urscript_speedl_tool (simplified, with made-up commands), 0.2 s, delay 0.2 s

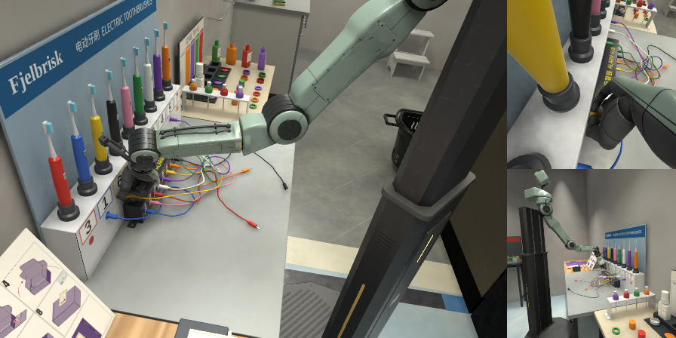R -295 748 800, -45 87 -21, 24 35 91, 0, tips 19 48 127, 25 72 132, 8 54 76, -13 52 67. Base. Camera 844, 7 60 80, 99 -11 0

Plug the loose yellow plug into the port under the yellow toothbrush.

speedl(in_tool([-0.003, 0.001, -0.001, 0.00, 0.00, 0.00]), a=5)
rq_move(254)
set_thumb([-0.001, -0.007, 0.001])
set_index([0.002, 0.006, 0.001])
set_middle([0.000, 0.000, 0.000])
set_ring([0.000, 0.000, 0.000])
set_base([0.000, 0.000, 0.00])
